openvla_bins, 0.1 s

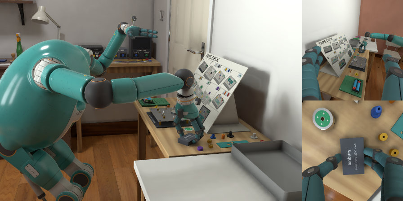R 141 135 1236, 12 89 44, 77 19 -61, 44, tips 0 -30 145, 12 31 147, -12 31 147. L -42 -346 1735, 49 32 -81, -87 12 -48, 126, tips 0 75 145, 12 -74 147, -12 -74 147. Base. Camera 497, 2 -96 -28

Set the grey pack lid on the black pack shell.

128 127 128 128 128 128 56 128 128 128 128 128 128 128 127 128 128 128 128 128 128 128 255 128 128 128 128 128 128 128 128 128 128 128 128
